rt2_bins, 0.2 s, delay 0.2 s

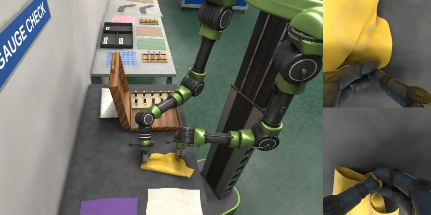R 499 -48 16, 0 0 -100, -35 -94 0, 0, tips 0 -6 143, 12 5 145, -12 7 145. L 320 0 15, 1 1 -100, -35 -94 -1, 0, tips 0 -3 142, 12 -8 145, -12 -14 144. Base. Camera 813 597 1015, -39 -64 -66, -89 46 7

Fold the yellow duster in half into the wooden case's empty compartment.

0 128 128 128 128 128 128 255 128 128 128 128 128 128 128 128 128 128 128 133 128 128 128 255 128 128 128 128 128 128 128 128 128 128 128 128
